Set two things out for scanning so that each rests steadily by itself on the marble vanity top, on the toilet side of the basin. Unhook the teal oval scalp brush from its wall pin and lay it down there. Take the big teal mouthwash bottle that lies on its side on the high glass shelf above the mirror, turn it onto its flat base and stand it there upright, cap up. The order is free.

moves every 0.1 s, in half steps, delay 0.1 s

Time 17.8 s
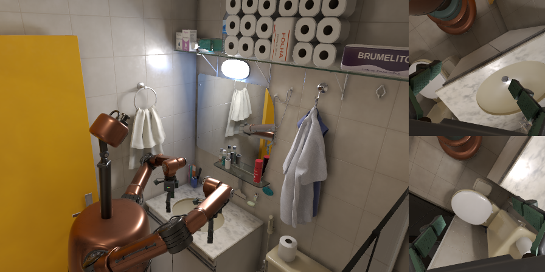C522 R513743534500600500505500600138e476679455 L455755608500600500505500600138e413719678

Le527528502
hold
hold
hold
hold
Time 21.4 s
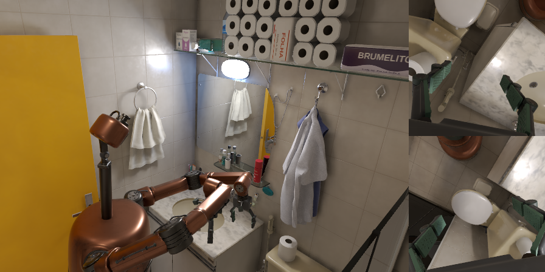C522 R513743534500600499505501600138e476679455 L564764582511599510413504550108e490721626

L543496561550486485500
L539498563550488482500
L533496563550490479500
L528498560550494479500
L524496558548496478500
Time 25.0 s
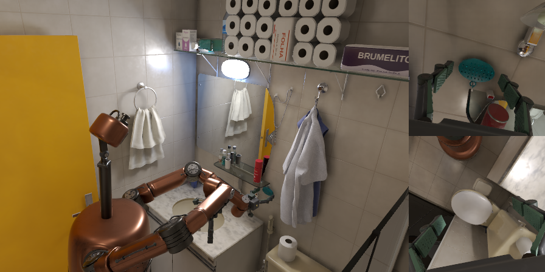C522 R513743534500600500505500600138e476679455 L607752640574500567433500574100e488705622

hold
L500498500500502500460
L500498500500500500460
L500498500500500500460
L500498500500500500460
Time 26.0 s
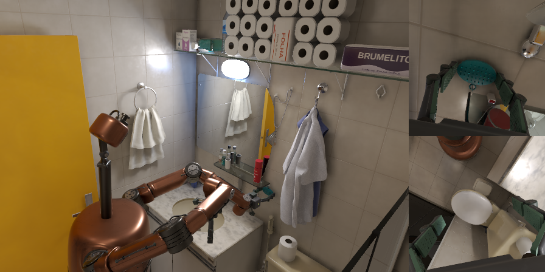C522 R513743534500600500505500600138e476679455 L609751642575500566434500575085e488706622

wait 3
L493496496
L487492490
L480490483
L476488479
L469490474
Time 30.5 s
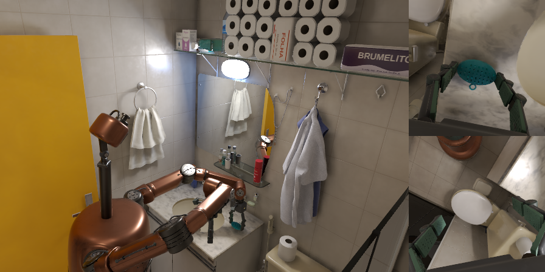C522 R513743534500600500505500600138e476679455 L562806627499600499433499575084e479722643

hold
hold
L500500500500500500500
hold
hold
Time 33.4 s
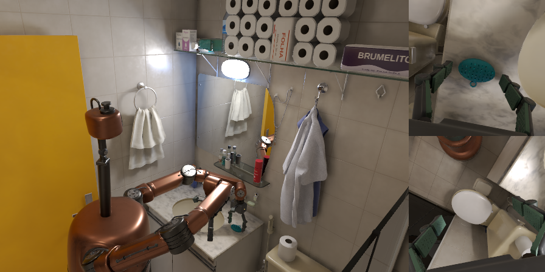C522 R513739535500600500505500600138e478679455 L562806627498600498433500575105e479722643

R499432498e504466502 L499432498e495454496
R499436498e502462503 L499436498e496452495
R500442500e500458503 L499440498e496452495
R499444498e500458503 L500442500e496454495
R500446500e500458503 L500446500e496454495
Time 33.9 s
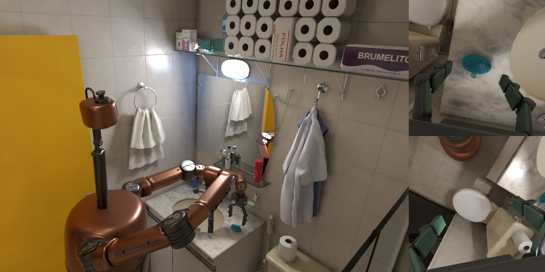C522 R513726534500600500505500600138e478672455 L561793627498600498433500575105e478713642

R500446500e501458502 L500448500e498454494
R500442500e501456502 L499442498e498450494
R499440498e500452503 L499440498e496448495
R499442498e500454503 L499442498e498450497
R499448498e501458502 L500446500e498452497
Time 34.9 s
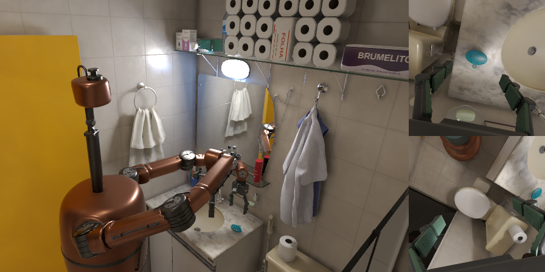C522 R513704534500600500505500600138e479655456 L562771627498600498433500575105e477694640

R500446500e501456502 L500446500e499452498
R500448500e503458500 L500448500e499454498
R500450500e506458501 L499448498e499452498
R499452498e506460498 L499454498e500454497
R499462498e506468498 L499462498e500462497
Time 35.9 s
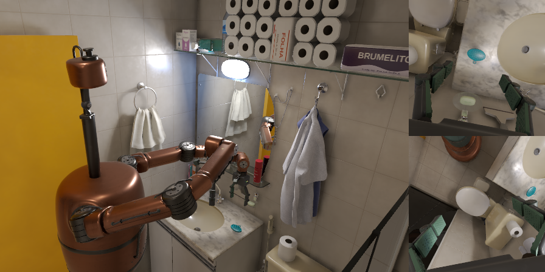C522 R513689534500600500505500600138e480642457 L562756627498600498433500575105e477680639

hold
hold
L492476506499498496500
L483450515500496493500
L470414527499494488500
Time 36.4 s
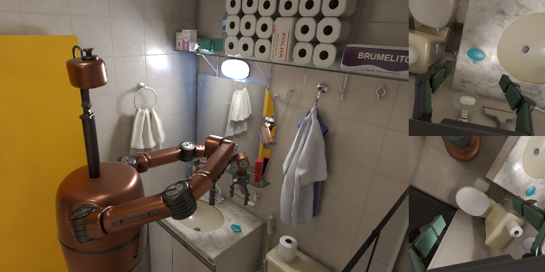C522 R513689534500600500505500600138e480642457 L561756627498600498433500575105e477679640

L460388534498492487497
L454370536497490482500
L456362535499488481493
L459356532499486481500
L460354530499484481490
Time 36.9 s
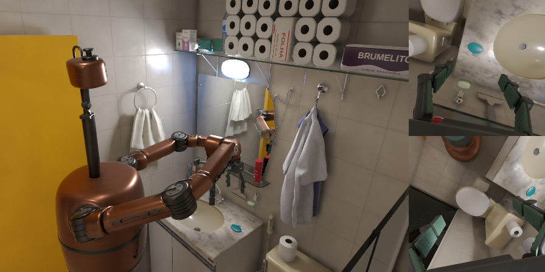C522 R513689535500600500505500600138e480642457 L555735633509600498430508571098e464667653

L462350526499484478500
L463352524499482478489
L467350522501482477500
L468352521501480477490
L470350520501480477500
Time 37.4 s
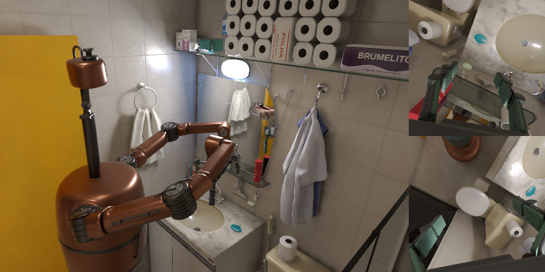C522 R513689534500600500505500600138e480642457 L547706639524597500424519562081e449656662

L467350519501480477490
L467350519502480476500e448454511
L467350519501478474491
L465350520503478473500
L464350519501476472491
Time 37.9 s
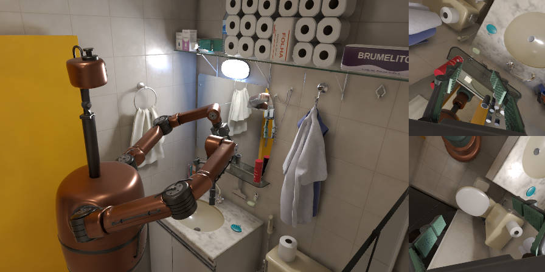C522 R513689535500600500505500600138e480642457 L541676643540592505420532551064e438647665

L463352520501476472500
L462352523500476470494
L459352525500476470500
L459352525502476469500
L455354526502474469500
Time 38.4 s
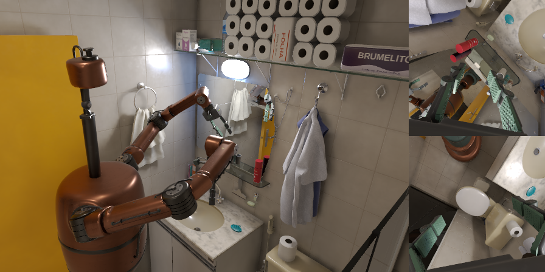C522 R513689534500600500505500600138e480642457 L534647648556582513421548539053e431641666

L453356527502474469500
L451356531501474467500
L448358533501474467500e475470493
L444360536500474466500
L443360537501474464500
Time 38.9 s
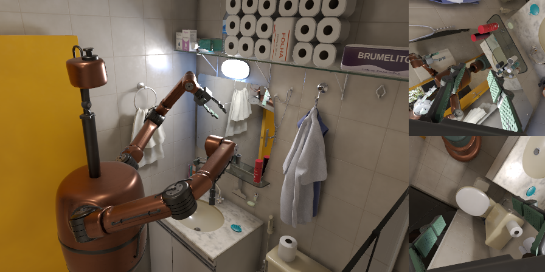C522 R513689534500600500505500600138e480642457 L525618653569568524428564526053e426636665

L440362539501474464500
L438364541501474464500
L438364543501474464500
L434366546500474463500
L431368548500476463500
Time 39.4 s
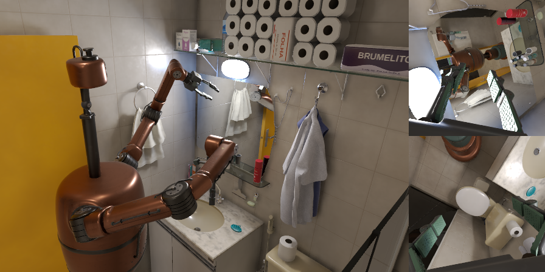C522 R513689534500600500505500600138e480642457 L513591661578550537442580514053e423630664

L428370548500476463500
L425372550500476463500
L425374553500474463500
L421376555500474463500
L420378556500476463500
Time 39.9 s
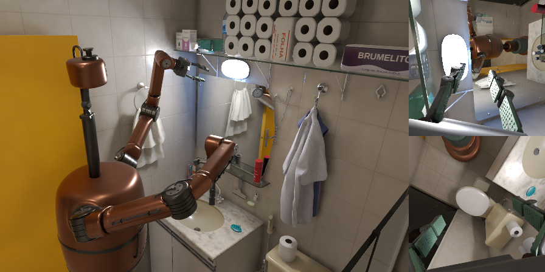C522 R513689534500600500505500600138e480642457 L499565671581531550461592505053e421625661

L418380558500476463500
L418384560502476462500
L418388560500476463500
L423394557501478464500
L433410547500480470500
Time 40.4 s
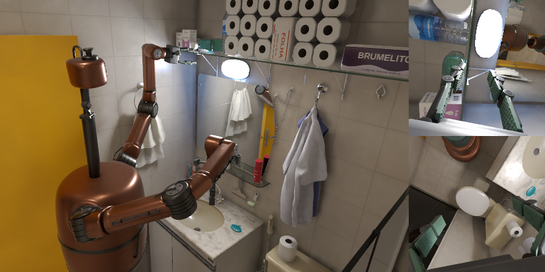C522 R513689534500600500505500600138e480642457 L484542683577512562485599500053e418619657

L449432535502484476500e485480489
L468458521
hold
L495492504
hold
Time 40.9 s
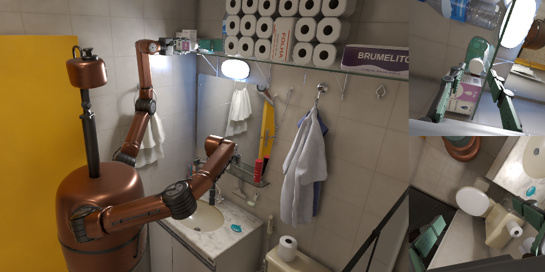C522 R513689534500600500505500600138e480642457 L474529690572501569500600500053e416615655

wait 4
L499498498
hold
L498498497
hold
hold
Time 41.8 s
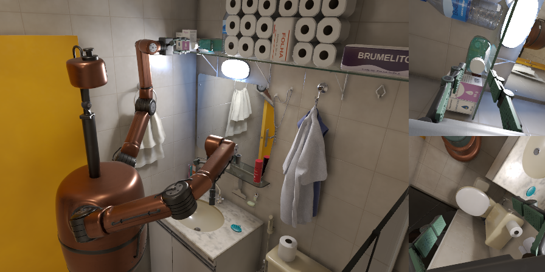C522 R513689534500600500505500600138e480642457 L474529690572500570500600500053e416615655

hold
hold
L511498512
L525498527
L539498543
L548498552
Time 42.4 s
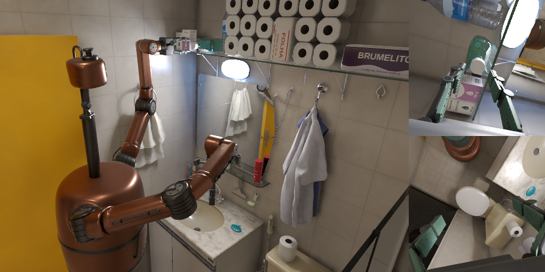C522 R513689534500600500505500600138e480642457 L475528692572500570500600500053e416615655

L551498552
L550498548
L546498543
L542498541
L535496534
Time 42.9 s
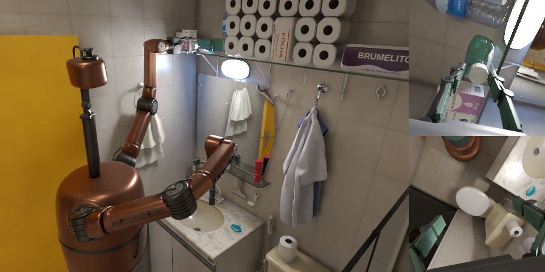C522 R513689535500600500505500600138e480642457 L485528702572500570500600500053e419613653

L527496527
L516496515
hold
hold
L499498498500500500460
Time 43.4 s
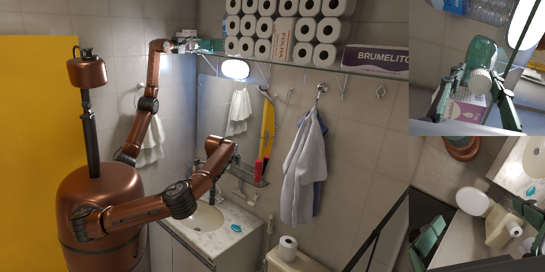C522 R513689535500600500505500600138e480642457 L490528707572500570500600500053e420612651

L499498498500500500460
L499498498500500500460
L499498498500500500460
L499496498500500500460
L499496498500500500490
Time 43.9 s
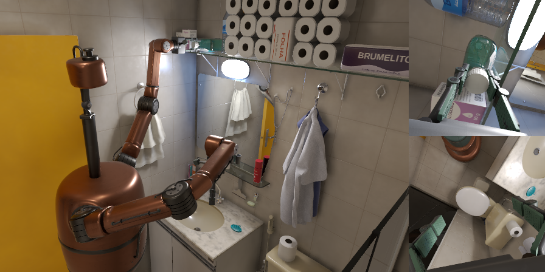C522 R513689535500600500505500600138e480642457 L490528707572500570500600500037e420612651

L499496496500500500490
L499498496500500500490
hold
hold
hold
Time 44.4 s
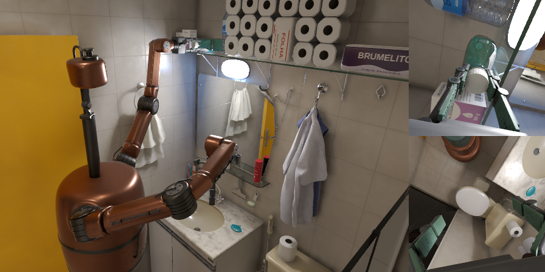C522 R513689535500600500505500600138e480642457 L490528707572500570500600500036e421612650

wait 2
L499496498
L498494497
L490480490502500499500
L480466480
L458462456504502495500
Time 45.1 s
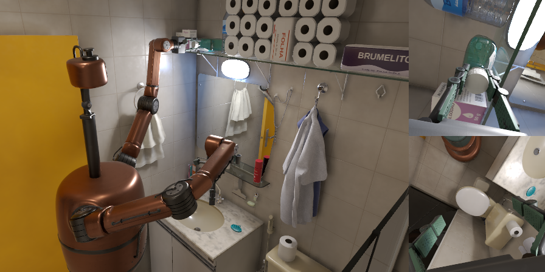C522 R513689535500600499505501600138e480642457 L490527707572501570499600499036e420611650

L437468435507502492500
L431474426509502488500
L441478437511500487500
L463488463
hold
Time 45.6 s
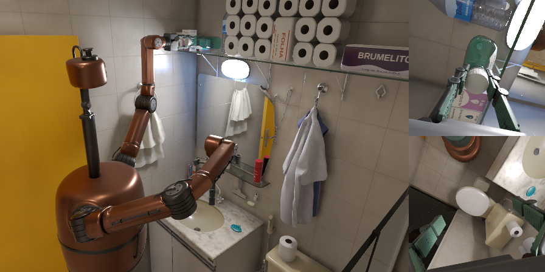C522 R513688534500600500505500600138e480642457 L479523696572500569500600500036e418609649

L494492492507500492500
hold
L495490494508500491500
L495490494510500490500
L498492497510500490500
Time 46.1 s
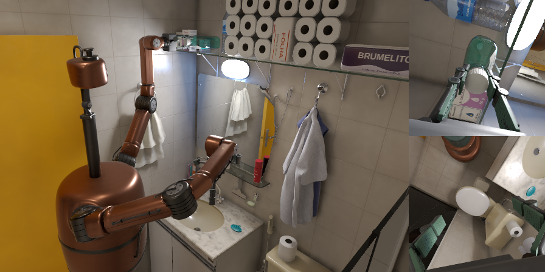C522 R513689535500600500505500600138e480642457 L478523695572499569501600500036e417610650

hold
L499494498508500491500
hold
hold
hold
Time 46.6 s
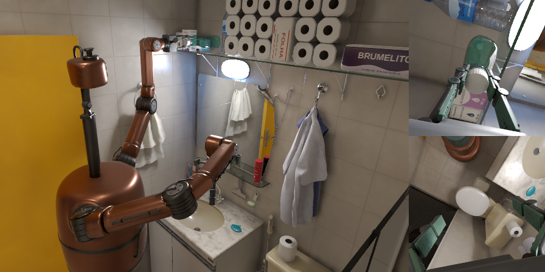C522 R513689535500600499505501600138e480642457 L479523695572496569503600503036e417612652

hold
hold
hold
L496488495
hold
hold
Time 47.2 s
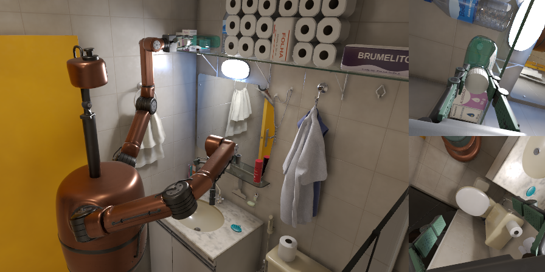C522 R513689535500600499505501600138e480642457 L479523695572496569503600503036e417612652

hold
hold
L483492477507500490500
L466494453509502488500
L444496420511502487500
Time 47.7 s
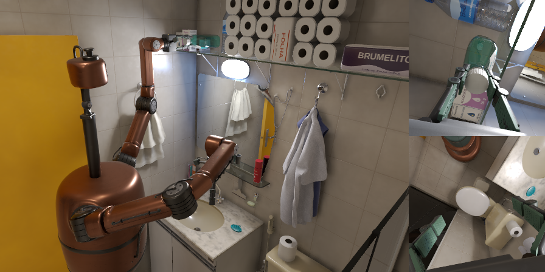C522 R513689535500600499505501600138e480642457 L478523694572495569504600503036e417612652

L430498395511504487500
L423500378512504486500
L426502368512506486500
L432504364512508486500
L445508361512512486500
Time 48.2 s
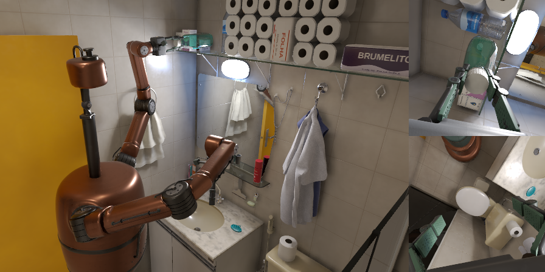C522 R513689535500600499505501600138e480642457 L464524673573488567509599507036e415615655

L472510357513522483500
L498516352514532482500
L526528357511540487500
L548544366507542492500e512514509
L561564381501542502500e513514508
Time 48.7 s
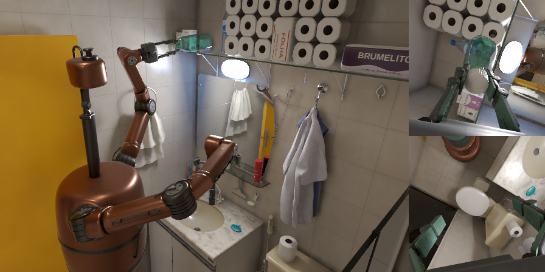C522 R513689535500600500505500600138e480642457 L462528645583480552517598510036e415615655

L568578393497538510500e516516508
L570594409495536516500e517520510
L572604422492532523500e518520511
L571612435493528528500e517524513
L571618445494524532500e515524514
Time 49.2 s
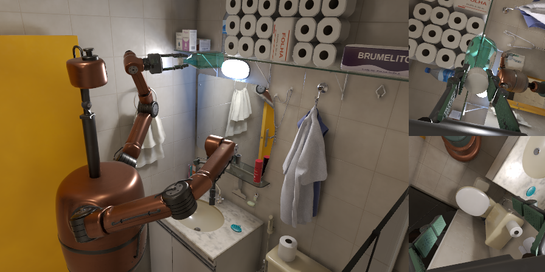C522 R513689535500600500505500600138e480642457 L476546625596495529504600503036e419619657

L570622456495520534500e513528515
L569626462496518535500e515530517
L564628468496516535500e513532518
L560630471496516535500e510532517
L558632475496514535500e507532517
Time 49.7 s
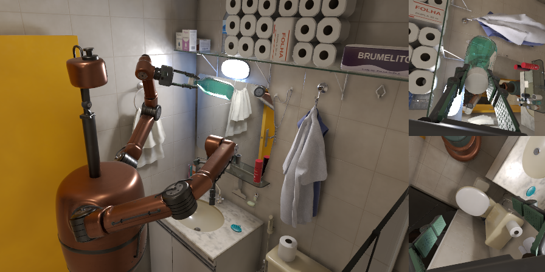C522 R513689535500600500505500600138e480642457 L490572616596524514476597500036e423623659

L557634476499512536500e509532516
L555634480499510536500e509532516
L550636481500510534500e509532516
L547636483500510534500e509532516
L545638484502508533500e509530513
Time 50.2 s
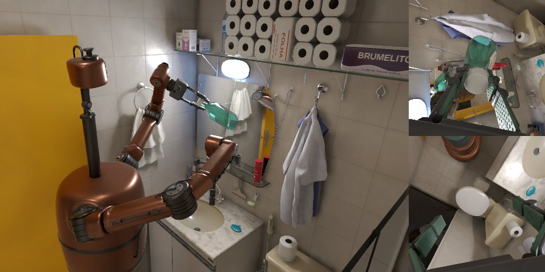C522 R513689535500600500505500600138e480642457 L502599612585552506448586502036e426630662

L544636485502508533500e511530512
L542638486502508533500e513530511
L541638488501508532500e514530509
L539638489502506530500e516528508
L536638488504506529500e518528507
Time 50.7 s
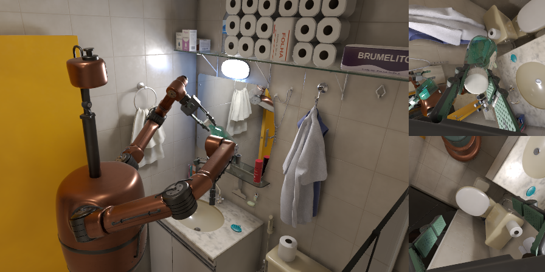C522 R513689535500600500505500600138e480642457 L511628609569573502427568506036e430635664

L533640488504504529500e521526505
L531640488503504528500e524528502
L531640488503504528500e527528500
L529640489503504528500e529528499
L527640490505504526500e532528496
